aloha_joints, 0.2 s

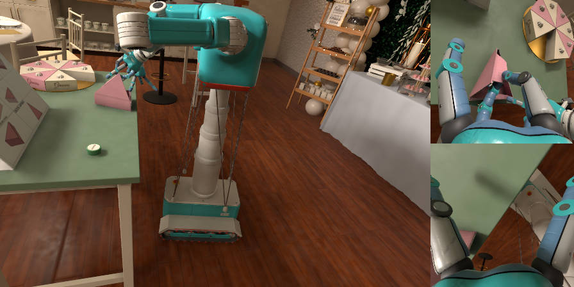R joints 80 35 -98 97 -98 54 85, 421 -77 820, 2 16 -99, -100 10 0, 126, tips 0 -104 100, 104 0 100, 0 104 101, -105 0 99. L joints 82 44 -91 126 -149 80 92, 463 100 956, 70 -11 -71, 66 -29 70, 1, tips 0 8 123, 76 0 121, 0 -6 123, -84 0 118. Torso joints 471. Base. Camera 178 1215 1346, -14 -84 -52, -99 7 15
[1.427, 0.765, -1.585, 2.199, -2.592, 1.388, 1.598, 0.01, 0.000, 0.008, 0.123, 0.076, 0.000, 0.121, 0.000, -0.006, 0.123, -0.084, 0.000, 0.118, 1.395, 0.606, -1.705, 1.686, -1.717, 0.946, 1.491, 1.00, 0.000, -0.104, 0.100, 0.104, 0.000, 0.100, 0.000, 0.104, 0.101, -0.105, 0.000, 0.099, 0.471, 0.000, 0.000, 0.000]

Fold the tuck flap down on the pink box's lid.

[1.410, 0.779, -1.540, 2.236, -2.579, 1.425, 1.679, 0.14, 0.000, 0.018, 0.122, 0.083, 0.000, 0.118, 0.000, -0.017, 0.123, -0.088, 0.000, 0.115, 1.398, 0.594, -1.710, 1.673, -1.711, 0.961, 1.493, 1.00, 0.000, -0.105, 0.099, 0.105, 0.000, 0.099, 0.000, 0.105, 0.099, -0.106, 0.000, 0.097, 0.471, 0.000, 0.000, 0.000]
